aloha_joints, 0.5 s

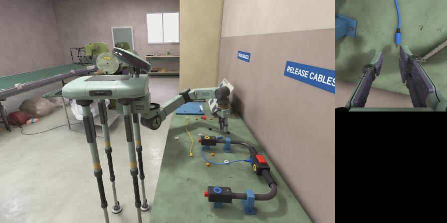R joints -44 105 71 104 78 101 105, 711 -75 86, 15 2 -99, -21 98 -1, 30. Torso joints 545. Base. Camera 314 -1156 633, 2 93 -36, 100 -3 -2
[-0.776, 1.840, 1.239, 1.810, 1.365, 1.768, 1.836, 0.25, 0.545, 0.000, 0.000, 0.000]

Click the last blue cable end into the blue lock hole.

[-0.784, 1.834, 1.299, 1.730, 1.265, 1.782, 1.890, 0.25, 0.546, 0.000, 0.000, 0.000]
